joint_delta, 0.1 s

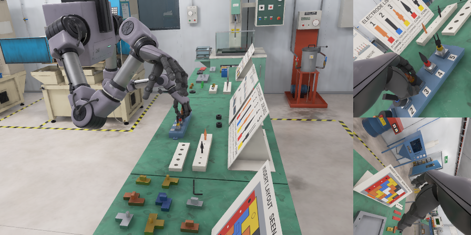R joints 25 32 122 -7 -104 -1, 482 -506 443, 2 -57 -82, 96 -23 19, 96, tips 15 -12 123, 26 105 124, 5 106 125, -16 106 122, -40 102 103. L joints -18 10 118 20 -64 -17, 369 270 67, -1 -1 -100, -94 35 1, 31, tips 15 -26 124, 23 -73 125, 5 -72 124, -11 -40 64, -27 -37 58. Torso joints 613. Base. Camera 670 -1210 666, -20 90 -38, 98 19 -6

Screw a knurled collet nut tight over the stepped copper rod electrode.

R501497499498500498500 L491398490288533682496t500497501i500505500m500503501r500500502l500500502 B500500500
